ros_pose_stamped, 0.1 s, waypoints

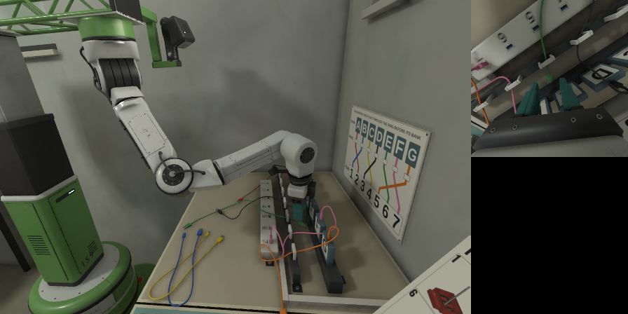R 882 -74 87, 8 16 -98, 37 91 18, 40. Base. Camera 751 -680 514, -10 93 -36, 99 9 -6
pose: {position: {x: 0.8815, y: -0.0736, z: 0.0875}, orientation: {x: 0.193, y: 0.977, z: 0.085, w: 0.025}}
gripper: {position: 0.0402}
base: {forward: 0.0000, left: 0.0000, turn_left: 0.000}

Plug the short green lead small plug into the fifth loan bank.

pose: {position: {x: 0.8815, y: -0.0728, z: 0.0872}, orientation: {x: 0.185, y: 0.979, z: 0.083, w: 0.024}}
gripper: {position: 0.0222}
base: {forward: 0.0003, left: 0.0001, turn_left: 0.000}
